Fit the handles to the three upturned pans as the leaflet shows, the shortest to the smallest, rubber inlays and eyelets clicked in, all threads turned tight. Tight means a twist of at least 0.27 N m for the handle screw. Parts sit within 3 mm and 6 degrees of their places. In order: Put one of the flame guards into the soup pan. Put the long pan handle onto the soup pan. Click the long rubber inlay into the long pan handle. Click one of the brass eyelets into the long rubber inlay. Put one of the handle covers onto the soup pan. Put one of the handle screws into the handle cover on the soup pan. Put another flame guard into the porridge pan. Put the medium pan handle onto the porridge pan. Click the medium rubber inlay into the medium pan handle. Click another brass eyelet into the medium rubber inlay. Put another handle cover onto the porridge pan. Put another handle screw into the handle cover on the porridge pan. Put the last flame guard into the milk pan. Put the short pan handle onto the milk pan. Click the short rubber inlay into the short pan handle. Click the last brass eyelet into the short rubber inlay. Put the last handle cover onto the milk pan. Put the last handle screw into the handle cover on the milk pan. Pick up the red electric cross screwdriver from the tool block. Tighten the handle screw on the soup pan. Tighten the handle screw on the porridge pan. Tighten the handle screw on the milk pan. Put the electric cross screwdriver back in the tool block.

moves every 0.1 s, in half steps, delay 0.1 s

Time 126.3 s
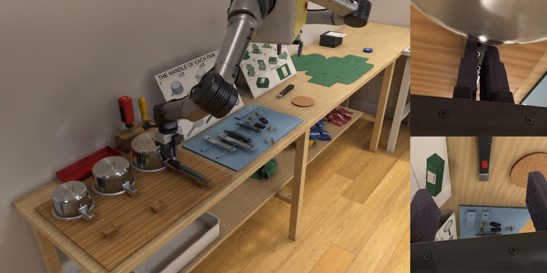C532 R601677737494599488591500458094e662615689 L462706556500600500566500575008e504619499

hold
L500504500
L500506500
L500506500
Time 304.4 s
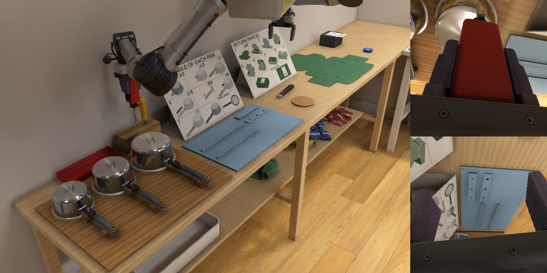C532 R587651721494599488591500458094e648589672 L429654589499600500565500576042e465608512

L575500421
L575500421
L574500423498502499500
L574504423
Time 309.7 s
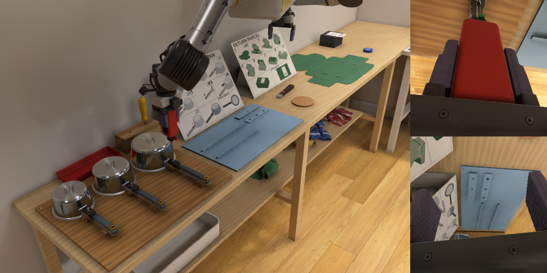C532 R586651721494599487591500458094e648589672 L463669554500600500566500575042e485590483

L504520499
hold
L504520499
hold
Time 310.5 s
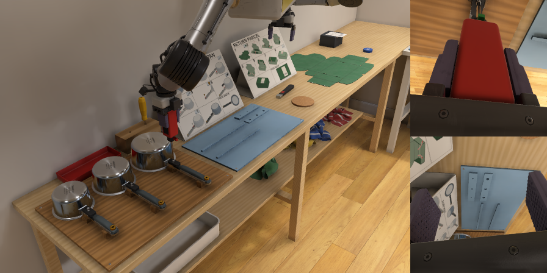C532 R586651721494599487591500458094e648589672 L463670554500600500566500575042e486590483

L504520499
hold
L504520499
hold
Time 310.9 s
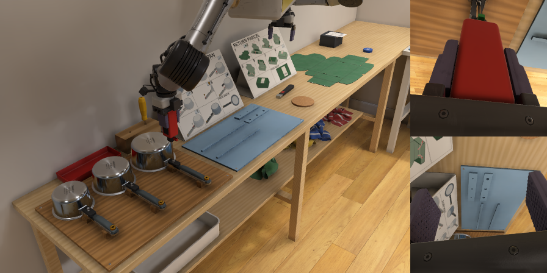C532 R586651721494599487591500458094e648589672 L463670554500600500566500575042e486591483

L504520499
hold
L504520499
L504520499
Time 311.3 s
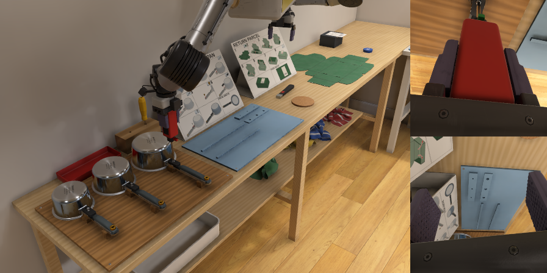C532 R586651721494599487591500458094e648589672 L463670554500600500563500578042e486591483

hold
hold
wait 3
L504512499500498500500
L503506499500486500500
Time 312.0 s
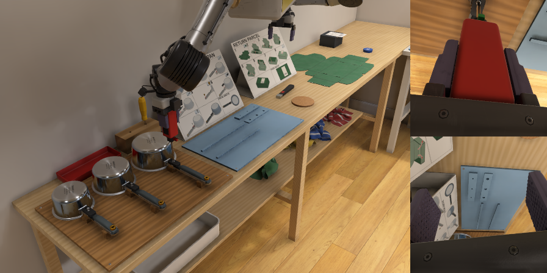C532 R586651721494599487591500458094e648589672 L463670554500600500563500578042e486591483

L502504501500476500500
L500502500501470498500
L500502500501468498500
L503502499500472500500
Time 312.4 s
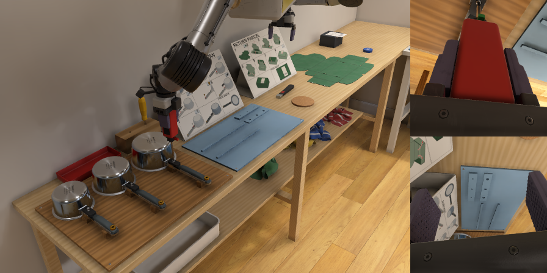C532 R586651721494599488591500458094e648589672 L463670554500600500545500589042e487591483

L502502501500484500500
hold
L500500500498510499500
L501500498500522500500
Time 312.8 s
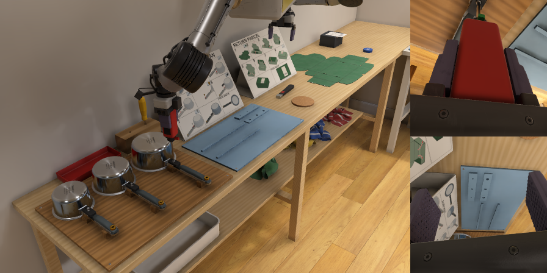C532 R586651721494599488591500458094e648589672 L463670554500600500540500592042e487592483

L501498498500522500500
L500494500500514500500
L500488500498508499500
L500484500498506499500
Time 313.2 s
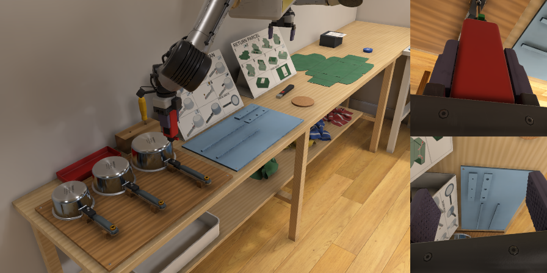C532 R587651721494599488591500458094e648589672 L463670554500600500552500586042e487591482

hold
hold
L498498499
hold
L499496497
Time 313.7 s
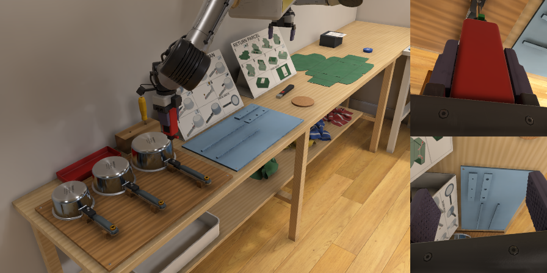C532 R587651721494599488591500458094e648589672 L463668554500600500553500585042e486590482

L492490491
L483482482502502501500
L461478463502506501500
L443478442500508500500
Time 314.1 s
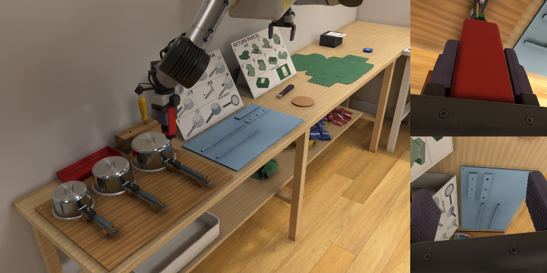C532 R587651721494599488591500458094e648589672 L461666551500600500554500584042e485584480

L430482430500508500500
L427486425500510500500
L427490425500510500500
L426494427499510502500
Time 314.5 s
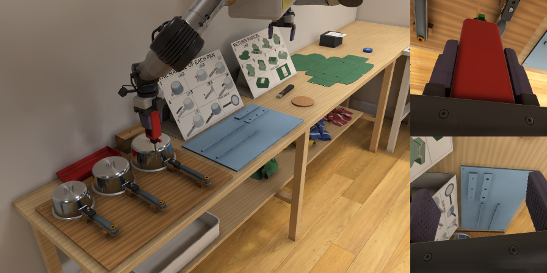C532 R587651721494599487591500458094e648589672 L449663538500600501559499581042e482574477

L433500431499508502500
L443504440498508499500
L455510455498506499500
L468514469500504500500
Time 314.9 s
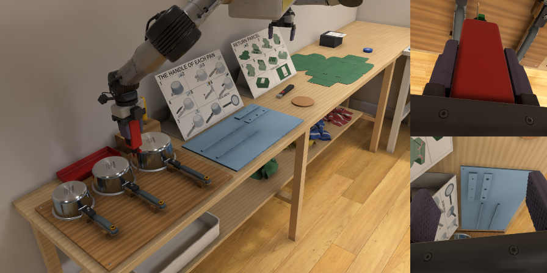C532 R587651721494599488591500458094e648589672 L433663523501600500565500576042e481570477

L484516483
L494512492
L498506499
hold
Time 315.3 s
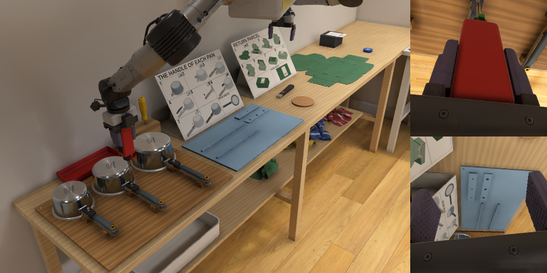C532 R587651721494599488591500458094e648589672 L430666520500600500566500575042e481572477

hold
hold
L500500500
L499502497
L499504497
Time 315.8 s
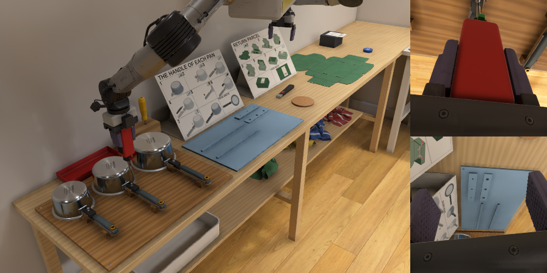C532 R587651721494599488591500458094e648589672 L430667520500600500566500575042e481572478

L500506500
L500506500
L500504500
L500502500
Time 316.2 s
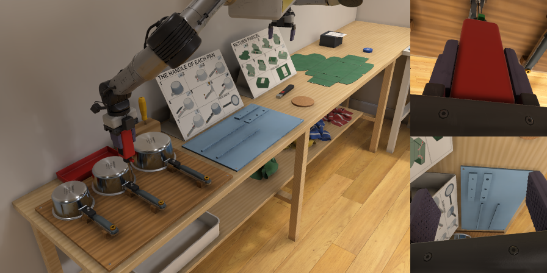C532 R587651721494599488591500458094e648589672 L430668520500600500566500575042e481573478

L500502500
L500502500
L500502500
L500502500
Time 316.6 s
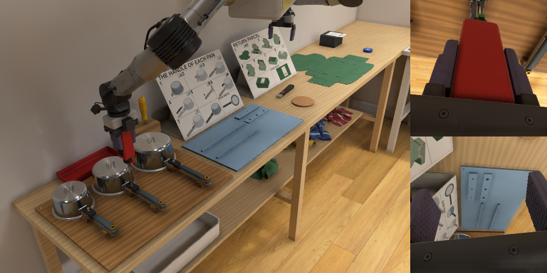C532 R587651721494599488591500458094e648589672 L430669520500600500566500575042e481574478

L500504500
hold
L502498501
hold
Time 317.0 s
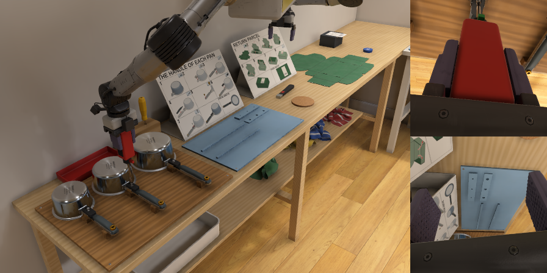C532 R586651721494599488591500458094e648589672 L430669520500600500566499575042e481574478

hold
hold
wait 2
L502504501
L502508501
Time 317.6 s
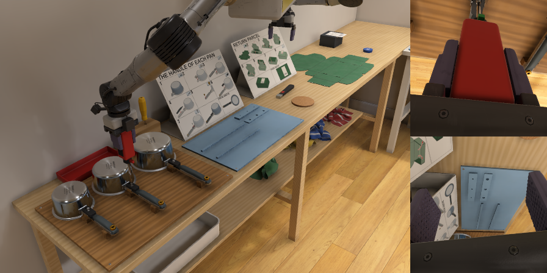C532 R587651721494599488591500458094e648589672 L430669520500600500566500575042e481574478

L504512501
L506516502
L506518502
L508520502
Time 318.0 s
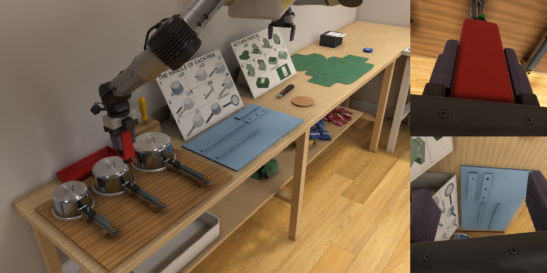C532 R586651721494599487591500458094e648589672 L430669520500600500566500575042e481575478

hold
L508522502
hold
hold
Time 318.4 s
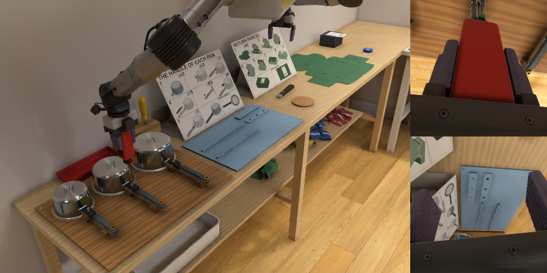C532 R586651721494599487591500458094e648589672 L430669520500600500566500575042e481575478

L508522502
hold
L508522502
hold
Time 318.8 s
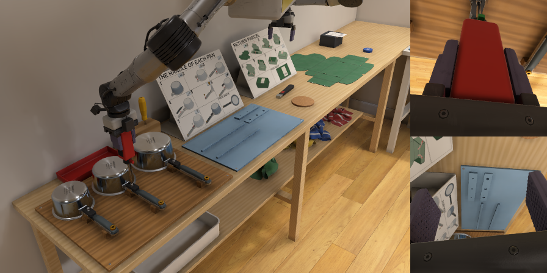C532 R586651721494599487591500458094e648589672 L430669520500600500566500575042e481575478

L508522502
hold
L508522502
hold
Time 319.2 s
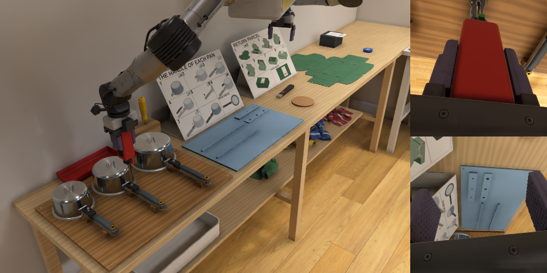C532 R586651721494599487591500458094e648589672 L430670520500600500566500575042e481575478

L508524500
hold
hold
hold
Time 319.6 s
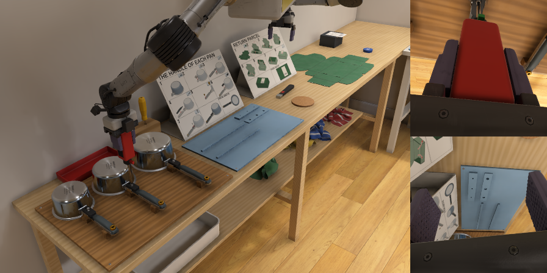C532 R586651721494599487591500458094e648589672 L430670520500600500566500575042e481575478

hold
L508524502
hold
hold
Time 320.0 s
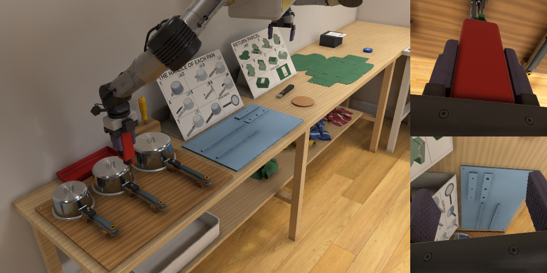C532 R586651720494599487591500458094e648589672 L430670520500600500566500575042e481575478

hold
hold
hold
hold
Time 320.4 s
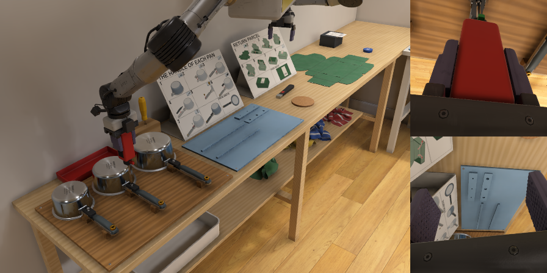C532 R586651721494599487591500458094e648589672 L430670520500600500565500576042e481576478

hold
hold
hold
L504512501500496500500
L504506501500484500500
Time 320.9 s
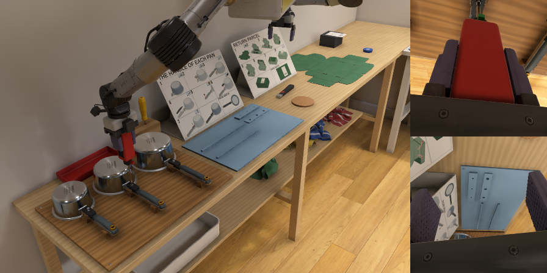C532 R586651721494599487591500458094e648589672 L430670520500600500563500577042e481576478

L503504499500476500500
L501502498500470500500
L500502500500468500500
L500502500500472500500
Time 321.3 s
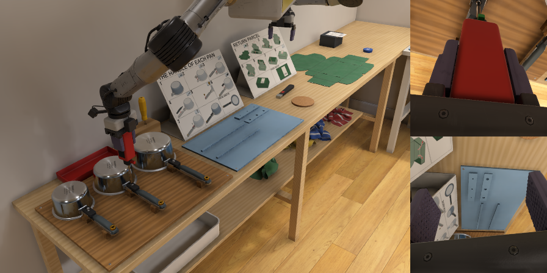C532 R586651721494599488591500458094e648589672 L430670520500600500551500586042e481576478

L500502500500484500500
L501502498500494500500
L501500498500510500500
L501500498500522500500
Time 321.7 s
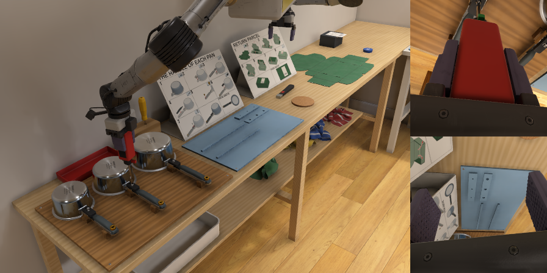C532 R587651721494599488591500458094e648589672 L430670520500600500540500592042e482576478

L500498500500522500500
L498494499498514499500
L498488499498508499500
L499484497500506500500
